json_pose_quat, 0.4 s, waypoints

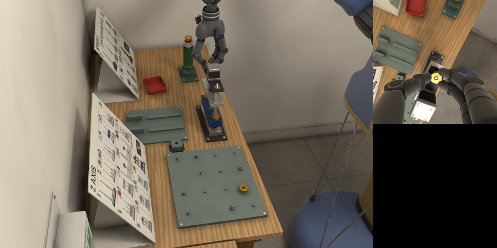R 677 -285 231, 0 1 -100, -94 -34 0, 14, tips 0 -19 175, 15 17 177, -15 18 177. Base. Camera 961 933 976, -12 -76 -64, -99 16 0
{"arm": {"position": [0.677, -0.285, 0.231], "rotation": [0.002, -0.819, 0.573, 0.004], "gripper": 0.014, "thumb": [0.000, -0.019, 0.175], "index": [0.015, 0.017, 0.177], "middle": [-0.015, 0.018, 0.177]}, "base": [0.000, 0.000, 0.000]}

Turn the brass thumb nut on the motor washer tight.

{"arm": {"position": [0.677, -0.285, 0.232], "rotation": [-0.001, -0.610, 0.793, 0.005], "gripper": 0.000, "thumb": [0.000, 0.004, 0.165], "index": [0.015, 0.001, 0.170], "middle": [-0.015, 0.000, 0.170]}}
